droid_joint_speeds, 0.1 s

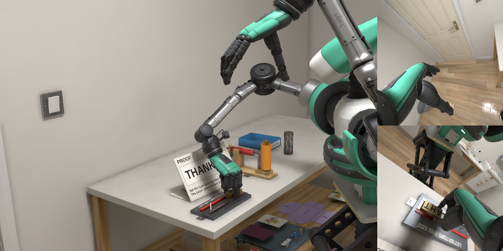R joints -61 138 47 97 144 -70 -112, 407 -160 36, 1 0 -100, -77 64 -1, 12, tips 15 27 124, 15 62 125, 7 45 63, -10 42 56, -22 42 51. L joints 143 66 -73 91 94 -115 27, 379 357 510, 1 0 -100, -100 0 -1, 96, tips 15 12 123, 21 -106 124, 4 -106 125, -13 -107 122, -28 -104 102. Torso joints 246. Base. Camera 479 1275 652, 4 -97 -25, -100 -3 -4

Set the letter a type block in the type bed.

[0.00, 0.00, 0.00, 0.00, 0.00, 0.00, 0.00, 1.00, -0.025, -0.090, 0.025, -0.015, 0.076, 0.025, 0.000, 0.000, 0.000, 0.000, 0.000, 0.000, 0.000, 0.000, 0.000, 0.00, 0.00, 0.00, 0.00, 0.00, 0.00, 0.00, 0.00, 0.000, 0.000, 0.000, 0.000, 0.000, 0.000, 0.000, 0.000, 0.000, 0.000, 0.000, 0.000, 0.000, 0.000, 0.000, 0.000, 0.000, 0.000, 0.00]
